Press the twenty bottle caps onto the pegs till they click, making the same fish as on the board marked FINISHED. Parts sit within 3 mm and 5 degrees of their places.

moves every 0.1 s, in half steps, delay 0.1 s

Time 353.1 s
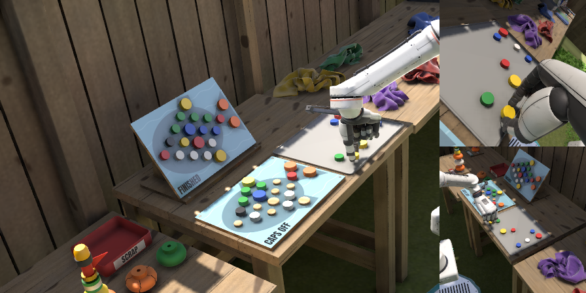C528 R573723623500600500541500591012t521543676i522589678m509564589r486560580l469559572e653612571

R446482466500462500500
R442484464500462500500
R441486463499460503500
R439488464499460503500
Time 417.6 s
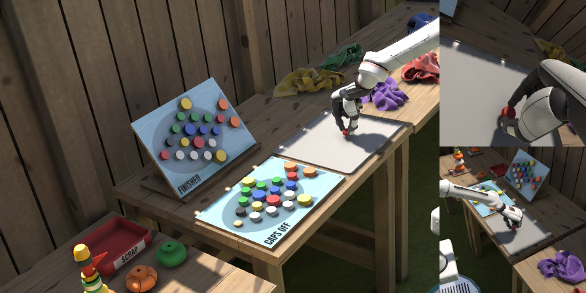C528 R574723663500600500456500590010t521543676i522589678m509561596r486557586l470557577e661611574

R431484423500482500500m500500496r499501496l500501497
R428486418498482501500m500501496r499501497l500501497
R429486420498480501500
R429490420498480501500m500502498r500502498l500501499
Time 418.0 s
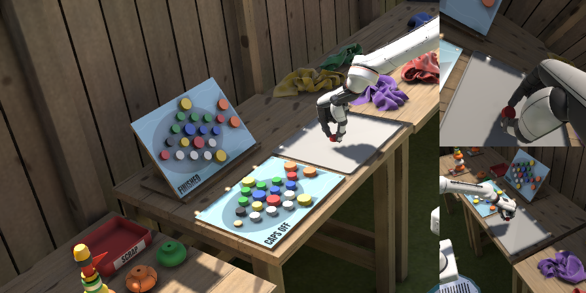C528 R560720648500600501445499584011t521543676i522589678m510562591r486559581l469558574e661611572

R426492419498482501500
R426492419498482501500
R428494418498480501500
R428494418497480502500
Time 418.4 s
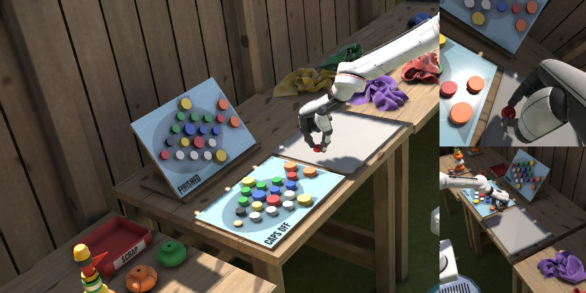C528 R544718631501600502434499575012t521543676i522589678m510564589r486560580l469559572e656612572

R426496419497480502500
R426496419497480502500
R428498418498482501500
R429498420498482501500
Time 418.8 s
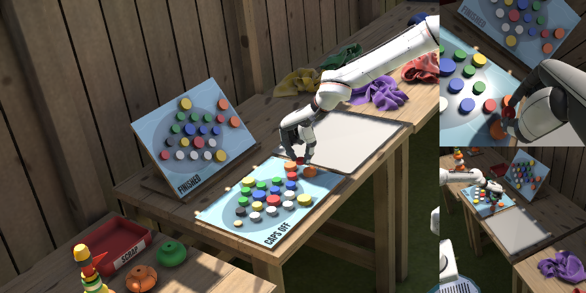C528 R526717611501600501423500564012t521543676i522589678m510564589r486560580l469559572e646614572

R426498419497480502500
R426498419497480502500
R429498420499482503500
R429500420499482503500
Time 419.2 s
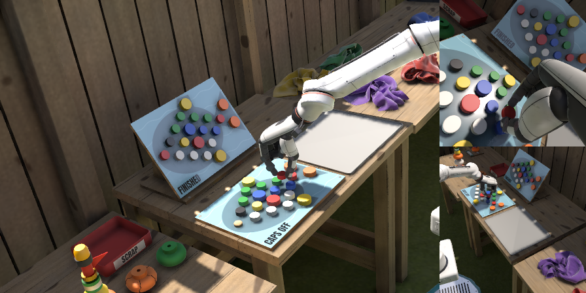C528 R512717596501600501416500554012t521543676i522589678m510564589r486560580l469559572e638616571

R426502419498480504500
R427502421497480502500
R427502421498482501500
R427504421499482503500
